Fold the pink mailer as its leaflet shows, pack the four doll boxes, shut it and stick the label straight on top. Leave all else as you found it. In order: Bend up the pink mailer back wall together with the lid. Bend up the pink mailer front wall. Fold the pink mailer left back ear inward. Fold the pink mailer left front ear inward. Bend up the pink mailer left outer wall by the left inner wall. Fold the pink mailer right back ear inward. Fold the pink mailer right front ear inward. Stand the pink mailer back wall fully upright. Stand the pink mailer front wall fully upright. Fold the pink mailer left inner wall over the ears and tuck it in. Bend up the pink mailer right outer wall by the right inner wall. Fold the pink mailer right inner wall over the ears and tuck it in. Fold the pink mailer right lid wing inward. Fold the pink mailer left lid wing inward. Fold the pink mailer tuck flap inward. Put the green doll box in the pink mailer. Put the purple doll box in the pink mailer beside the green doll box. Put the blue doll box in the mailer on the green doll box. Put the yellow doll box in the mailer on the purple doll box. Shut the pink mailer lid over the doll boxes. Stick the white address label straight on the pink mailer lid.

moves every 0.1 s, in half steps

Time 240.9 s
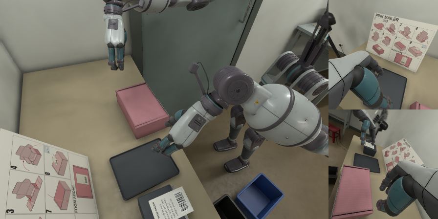C549 R464612404500600498497498400026t521535653i530581654m506581654e544576504 L507622330457584533539484591061t521494656i525386657m507439626e648615318

Lt501520496i497485496
Lm501500487
Lt500504499m500500494
hold
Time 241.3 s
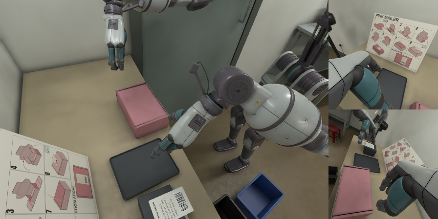C549 R464612404500600498497498400026t521535653i530581654m506581654e544576504 L507622330457584533539484591084t522514652i522373654m508446594e648615318

hold
hold
L511502491490504502500t500497501i500501500
L522504480479510506500t500496501i500505501m500500499
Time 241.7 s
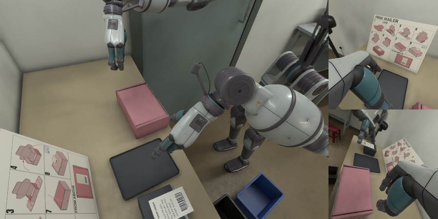C549 R463612404500600498497498400026t521535653i530581654m506581654e544576504 L508623328456585529541489591081t522512652i522376655m508446593e649614317

L529504475475512508500t500486503i500514503m500500497
L530504477475510508500t499499500i499500499m501500500
L528504478477510507500t499499500i499496498m500500501
L526506479477510507500t499499499i499492497
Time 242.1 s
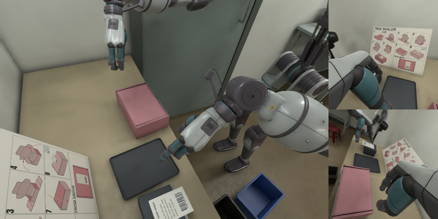C549 R464612404500600498497498400026t521535653i530581654m506581654e544576504 L514624323453587517548508587070t521507654i522386657m508446593e660613311

L525504477477510507500t500496500i500495498
L525506477475510508500t501495500i500496498e550484473
L528506478475510508500t501494500i500500498
L530506477477510507500t500492500i500490498
